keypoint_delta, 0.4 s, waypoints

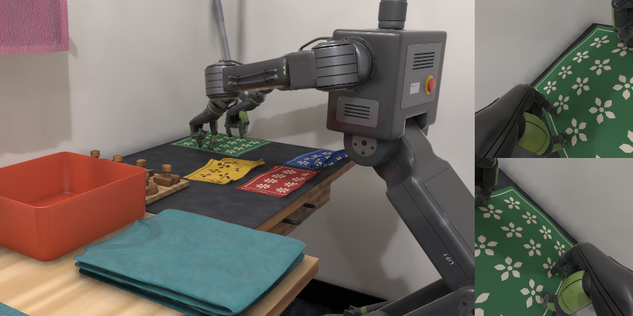R 6 426 1834, -1 100 -1, -93 0 37, 20, tips 15 22 124, 15 70 126, 6 43 75, -10 41 66, -21 39 59. L -97 426 1665, 0 100 0, 77 0 -64, 19, tips 15 -23 125, 15 -71 125, 6 -44 74, -10 -40 66, -21 -39 59. Base. Camera 1201, 1 27 96, 100 -2 0

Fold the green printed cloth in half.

R501507499484500506516500494t501511500i500495500m500500500r500500499l499500500 L499506499494499506509499494t500495500i500509501m500500500r500500500l501500500 B500500500
